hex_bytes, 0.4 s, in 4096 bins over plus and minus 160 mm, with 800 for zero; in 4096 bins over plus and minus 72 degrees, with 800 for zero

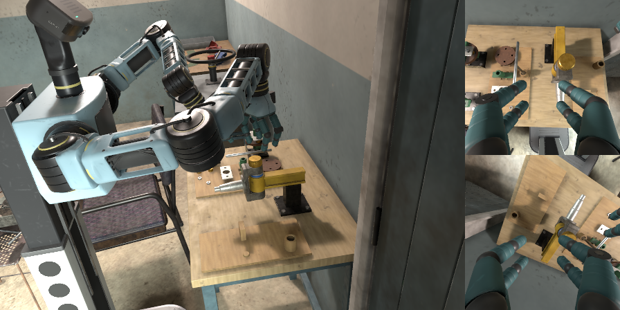R 41 426 863, 4 100 1, -58 1 81, 47, tips 19 -32 131, 19 31 131, -19 31 131, -19 -32 131. L -67 469 984, 49 87 8, 15 0 -99, 46, tips 18 31 131, 19 -31 131, -19 -31 131, -19 31 131. Base. Camera 715, -4 47 88, 100 9 0

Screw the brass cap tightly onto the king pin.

81C7B47D480080080095B800800800800800800800800800800800800802805802800800800958800800800800800800800800800800800800800800800
